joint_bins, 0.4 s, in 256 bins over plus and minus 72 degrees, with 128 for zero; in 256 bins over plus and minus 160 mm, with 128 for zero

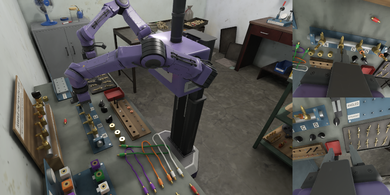R joints 159 42 23 112 -25 -83 57, 455 -272 1034, 0 0 -100, 1 -100 0, 50. L joints 125 -3 38 66 -8 -81 62, 576 22 974, -1 0 -100, 0 -100 0, 6. Torso joints 726. Base. Camera 629 733 1548, -38 -70 -61, -88 48 -1

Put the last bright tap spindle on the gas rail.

128 128 128 128 128 128 128 136 126 128 127 129 126 132 127 0 128 128 128 128
